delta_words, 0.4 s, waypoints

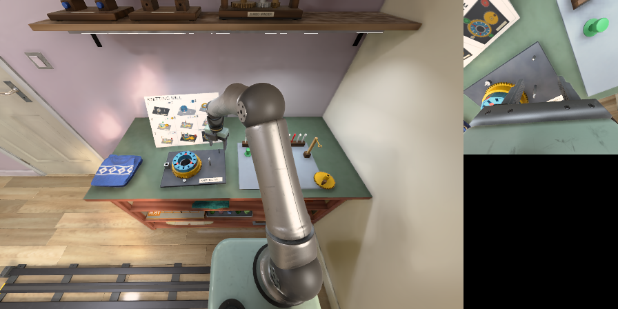R -73 603 568, 0 100 0, 93 0 -37, 70. Base. Head 0 50. Camera 725, 0 77 64, 100 0 0

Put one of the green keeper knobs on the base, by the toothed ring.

R right 93 up 3 away 20 ccw 27 close 20
